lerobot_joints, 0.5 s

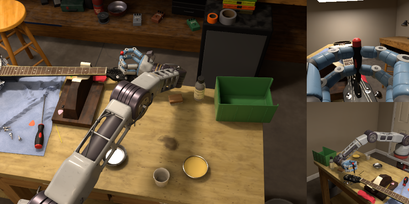R joints 19 74 54 -90 -107 147, 977 10 176, 8 98 19, 100 -8 -5, 9, tips 18 -13 130, 18 12 130, -18 9 131, -18 -10 131. Torso joints 466. Base. Camera 5 -371 1194, 60 15 -79, 21 -98 -2
{"j1.pos": 18.6, "j2.pos": 73.7, "j3.pos": 53.9, "j4.pos": -89.5, "j5.pos": -107.4, "j6.pos": 146.9, "grip.pos": 7, "thumb_x.pos": 18.1, "thumb_y.pos": -12.8, "thumb_z.pos": 129.8, "index_x.pos": 18.4, "index_y.pos": 11.9, "index_z.pos": 130.0, "middle_x.pos": -18.4, "middle_y.pos": 9.1, "middle_z.pos": 131.4, "ring_x.pos": -18.4, "ring_y.pos": -10.1, "ring_z.pos": 131.1, "t1.pos": 465.7, "forward.pos": 0.0, "left.pos": 0.0, "turn_left.pos": 0.0}

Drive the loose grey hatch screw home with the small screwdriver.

{"j1.pos": 18.1, "j2.pos": 57.2, "j3.pos": 91.4, "j4.pos": -70.5, "j5.pos": -87.1, "j6.pos": 128.0, "grip.pos": 0, "thumb_x.pos": 18.1, "thumb_y.pos": 2.2, "thumb_z.pos": 118.8, "index_x.pos": 19.4, "index_y.pos": -15.0, "index_z.pos": 107.8, "middle_x.pos": -18.4, "middle_y.pos": -13.9, "middle_z.pos": 114.4, "ring_x.pos": -18.4, "ring_y.pos": 14.9, "ring_z.pos": 111.0, "t1.pos": 465.7, "forward.pos": 0.0, "left.pos": 0.3, "turn_left.pos": 0.0}
